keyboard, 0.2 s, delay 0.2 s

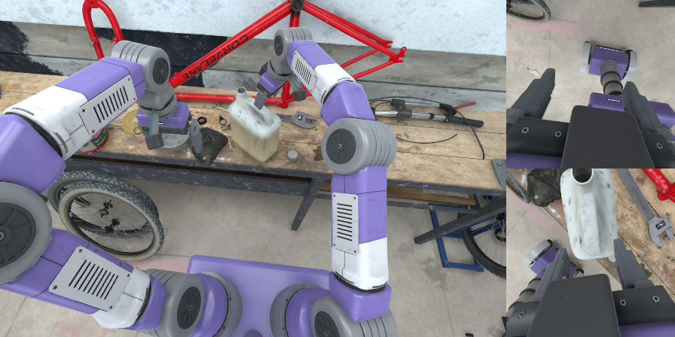R 40 586 577, -22 96 19, 65 0 76, 62. L -183 508 351, 0 100 0, 99 0 -11, 94. Camera 890, 0 87 49, 100 0 0

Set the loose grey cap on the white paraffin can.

R> a9 f19 w9 i1 e1 x3
